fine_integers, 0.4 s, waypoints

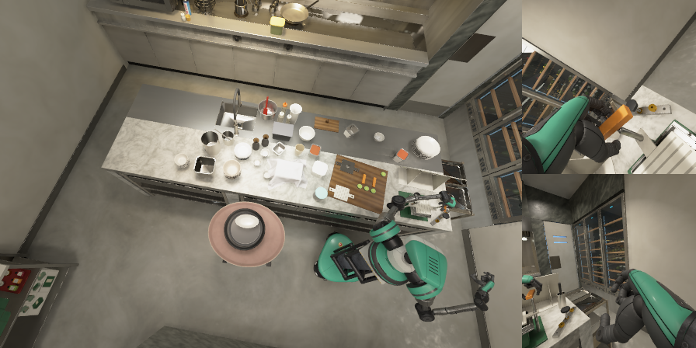R 458 -355 320, 51 66 -55, 84 -25 48, 27, tips 17 18 107, 16 76 108, 6 44 74, -10 40 66, -22 39 60. L 692 95 225, 26 0 -97, -62 77 -17, 38, tips 15 -20 124, 24 -73 125, 6 -74 125, -10 -40 66, -21 -39 59. Base. Camera -923 496 1925, 22 30 -93, 87 -48 5
45758,-35490,32014,-19140,-18258,-14112,2704,1667,1779,10660,1615,7576,10779,600,4390,7388,-1003,4004,6624,-2164,3918,5957,69230,9454,22487,-9906,27148,-1316,3838,1484,-2010,12410,2382,-7338,12542,636,-7358,12499,-983,-4012,6560,-2122,-3892,5949,0,0,0

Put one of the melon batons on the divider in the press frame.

45748,-35510,31960,-19166,-18308,-14078,2646,1729,1737,10643,1611,7587,10783,602,4365,7345,-1004,4003,6633,-2145,3920,5963,69175,9423,22514,-9930,27267,-1354,3831,1548,-2035,12406,2380,-7344,12540,634,-7365,12496,-991,-4093,6459,-2094,-3896,5954,-9,-12,-5
